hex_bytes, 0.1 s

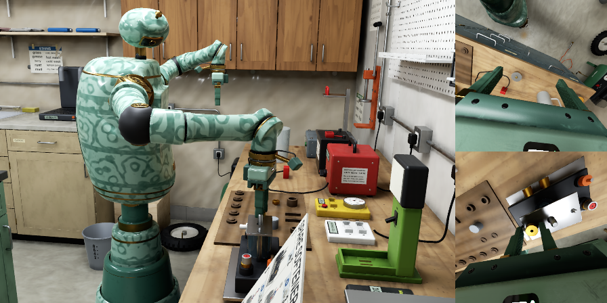R 89 398 994, 0 100 0, -31 0 -95, 33. L -41 232 1830, 0 100 0, -4 0 100, 110. Base. Camera 542, 0 24 97, 100 -1 0

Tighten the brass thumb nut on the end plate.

800800800800800800D8D800800800800800800000800800800
